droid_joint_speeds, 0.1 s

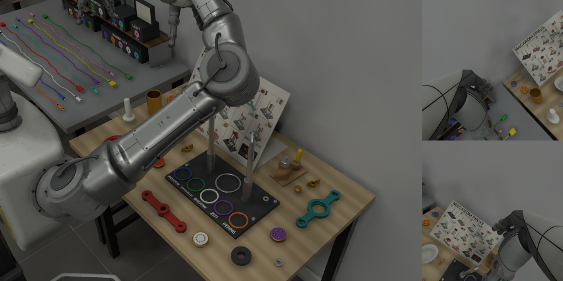R joints 116 48 -63 88 -94 98 -115, 564 -21 1281, 0 0 -100, 100 0 0, 104, tips 9 -10 133, 25 112 135, 7 113 135, -11 113 131. L joints 35 95 -9 111 96 -74 23, 569 483 1136, -2 -7 -100, -98 18 1, 104, tips 9 10 133, 25 -112 135, 7 -113 135, -11 -113 131. Torso joints 661. Base. Camera -134 -847 1869, 52 53 -67, 73 -68 2

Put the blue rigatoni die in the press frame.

[0.00, 0.00, 0.00, 0.00, 0.00, 0.00, 0.00, 0.00, 0.000, 0.000, 0.000, 0.000, 0.000, 0.000, 0.000, 0.000, 0.000, 0.000, 0.000, 0.000, 0.42, -0.16, -0.93, -0.07, -0.18, 0.55, -0.25, 0.00, 0.000, 0.000, 0.000, 0.000, 0.000, 0.000, 0.000, 0.000, 0.000, 0.000, 0.000, 0.000, 0.000, 0.000, 0.000, 0.00]
